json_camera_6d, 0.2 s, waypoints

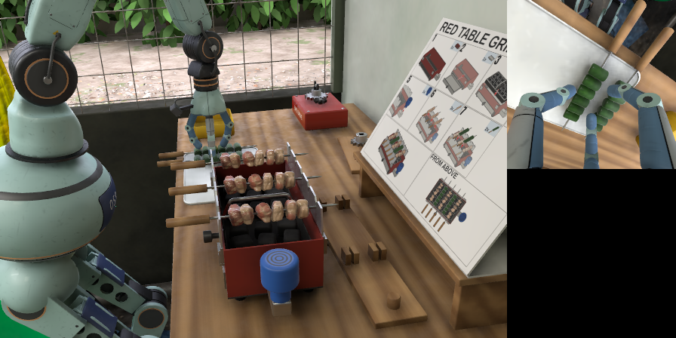R -108 -60 1234, 4 91 42, -13 -41 90, 54, tips 0 -35 147, 31 18 146, -31 17 147. Base. Camera 507, -5 -91 -42
{"arm": {"position": [-0.108, -0.060, 1.234], "rotation": [-0.991, 0.093, -0.101, -0.131, -0.410, 0.903], "gripper": 0.054, "thumb": [0.000, -0.035, 0.147], "index": [0.031, 0.018, 0.146], "middle": [-0.031, 0.017, 0.147]}, "base": [0.000, 0.000, 0.000]}

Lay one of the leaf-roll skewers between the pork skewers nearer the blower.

{"arm": {"position": [-0.107, -0.046, 1.241], "rotation": [-0.991, 0.092, -0.096, -0.126, -0.411, 0.903], "gripper": 0.055, "thumb": [0.000, -0.035, 0.147], "index": [0.031, 0.018, 0.146], "middle": [-0.031, 0.018, 0.147]}, "base": [0.000, 0.000, 0.000]}
